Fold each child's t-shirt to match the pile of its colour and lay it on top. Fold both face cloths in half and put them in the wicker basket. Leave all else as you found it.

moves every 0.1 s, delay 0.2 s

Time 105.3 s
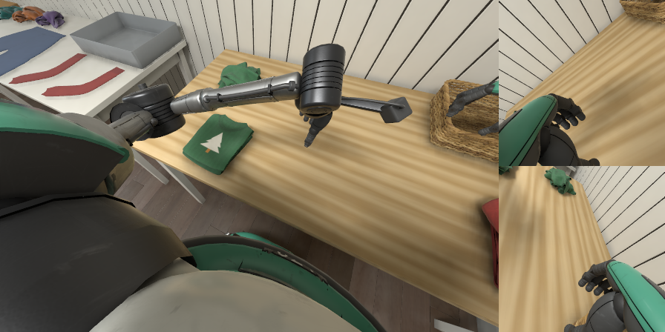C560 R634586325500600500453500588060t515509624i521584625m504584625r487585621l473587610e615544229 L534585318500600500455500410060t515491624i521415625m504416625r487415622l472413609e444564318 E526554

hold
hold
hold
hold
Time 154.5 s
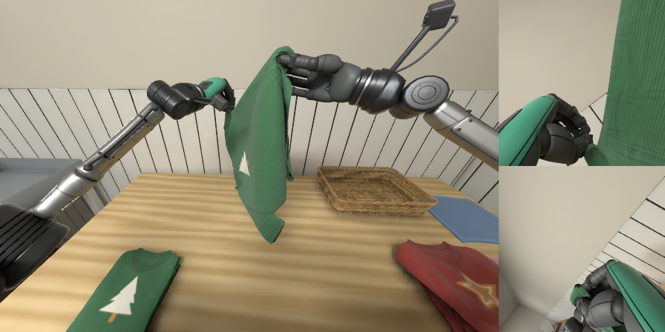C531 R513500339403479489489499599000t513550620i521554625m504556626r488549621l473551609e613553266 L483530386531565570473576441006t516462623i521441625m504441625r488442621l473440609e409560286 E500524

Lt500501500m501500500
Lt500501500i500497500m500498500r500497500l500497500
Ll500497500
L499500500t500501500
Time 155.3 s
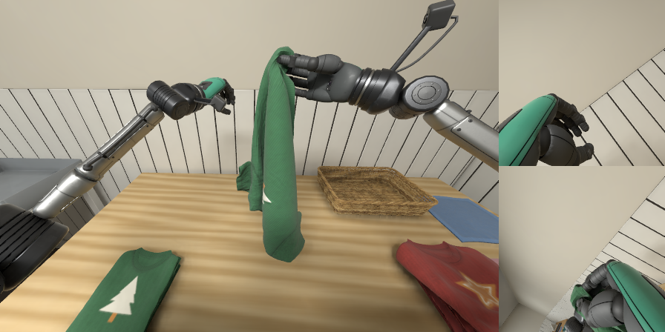C531 R513500339403479489489499599000t513550620i521554625m504556626r488549621l473551609e613553266 L483530387532565570473576441019t515470624i521436625m504436625r488436622l473434609e409560286 E500524

hold
Lt500502500i500498500m500498500r500498500l500498500
L499500500t500504500i500496500m500496500r500497500l500496500
Lt500502500i500498500m500498500r500498500l500498500
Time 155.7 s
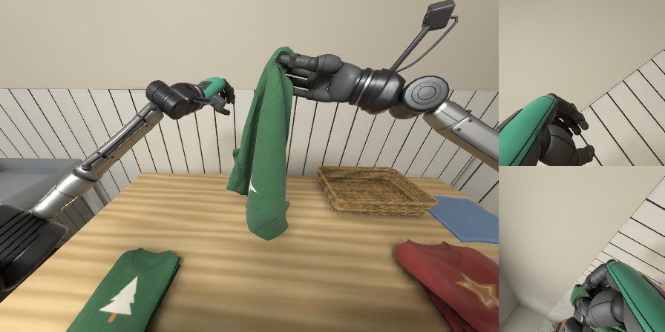C531 R513500339403479489489499599000t513550620i521554625m504556626r488549621l473551609e613553266 L483530386532565570473576441024t515473624i521434625m504434625r488433622l473431609e409560286 E500524

L498499500t500505500i500495500m500495500r500495500l500495500
L498499500
L495499498501501499500
L491498497502502499500
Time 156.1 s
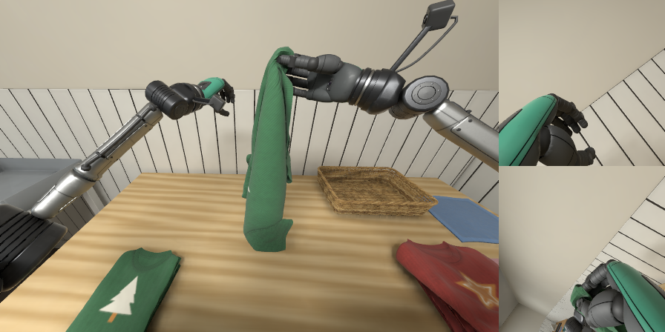C531 R513500339403479489489499599000t513550620i521554625m504556626r488549621l473551609e613553266 L482530386532565570473576441034t514477624i521429625m504428625r488428622l473426609e409560286 E500524

L484497495502502499500
L479497493502502499500
L475496491501502499500
L472495491501502499500
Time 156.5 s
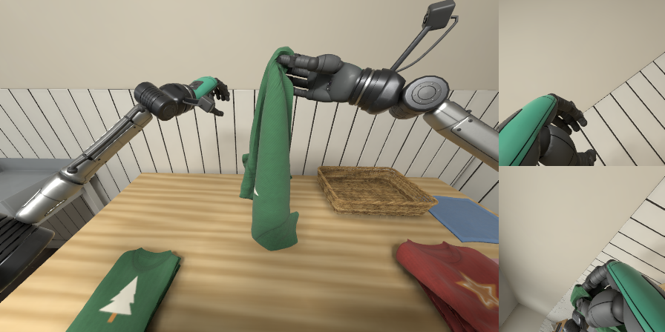C531 R513500339403479489489499599000t513550620i521554625m504556626r488549621l473551609e613553266 L476529385534562571473578444036t514478624i521427625m504427626r488427622l473425609e403561282 E500524

L471494490502502499500
L471495490502502499500
L472495491502502499500
L474494492501502499500
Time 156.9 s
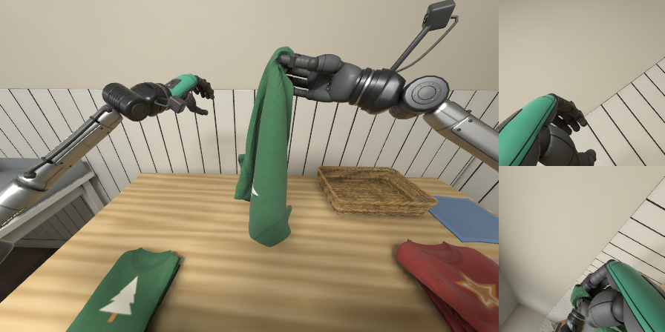C531 R513500339403479489489499599000t513550620i521554625m504556626r488549621l473551609e613553266 L463527381537560571473580447036t514478624i521427625m504427626r488427622l473425609e394560275 E500524

L478496493501502499500
L483497494502502499500
L491499497
hold
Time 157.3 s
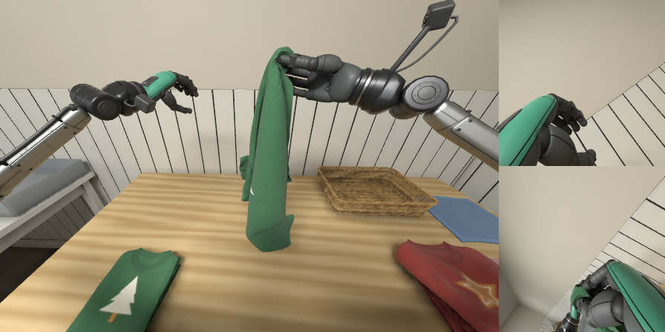C531 R513500339403479489489499599000t513550620i521554625m504556626r488549621l473551609e613553266 L454525378540557572472582450036t514478624i521427625m504427626r488427622l473425609e388559269 E500524

L500499500
hold
hold
hold
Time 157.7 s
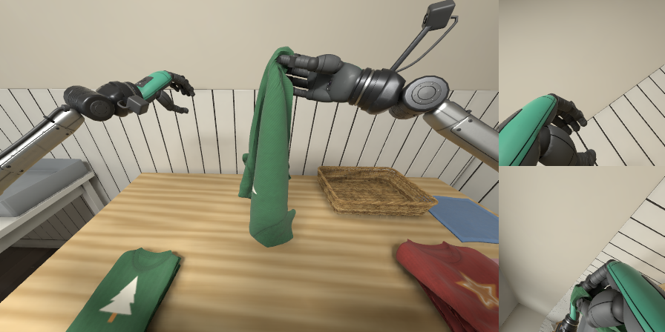C531 R513500339403479489489499599000t513550620i521554625m504556626r488549621l473551609e613553266 L453525377540557572472582450036t514478624i521427625m504427626r488427622l473425609e387558268 E500524

hold
hold
hold
hold
